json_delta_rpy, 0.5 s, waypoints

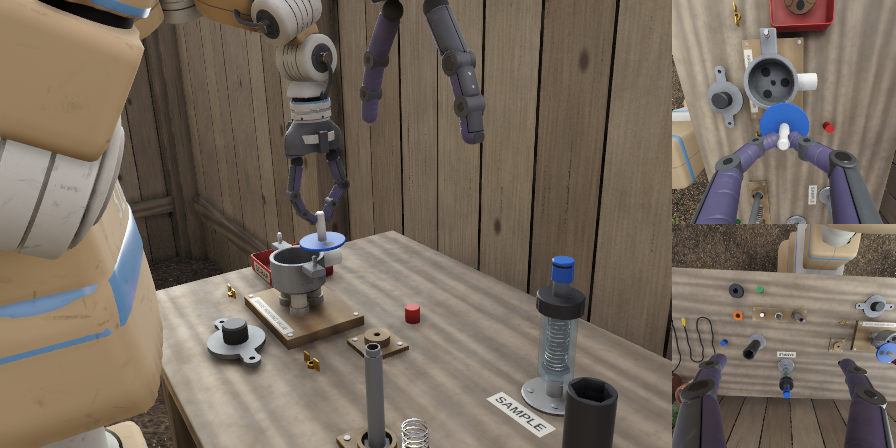R 343 -177 1215, 0 0 -100, 0 100 0, 126, tips 0 -74 146, 0 74 147. L 421 181 1017, 1 -1 -100, 100 0 1, 7, tips 0 12 145, 0 -12 146. Base. Camera 37 -594 1296, 44 83 -33, 87 -49 -6

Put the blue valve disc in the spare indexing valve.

{"right": {"position": {"x": 0.0, "y": 1.0, "z": 0.3}, "index": {"index_x": 0.0, "index_y": -0.1, "index_z": 0.0}}, "left": {"position": {"x": -19.0, "y": 62.4, "z": -19.6}, "rotation": {"roll": 0.2, "pitch": 0.4, "yaw": 0.0}, "grip": 0.00, "thumb": {"thumb_x": 0.0, "thumb_y": -19.8, "thumb_z": -10.2}, "index": {"index_x": 0.0, "index_y": 29.5, "index_z": -16.5}}}
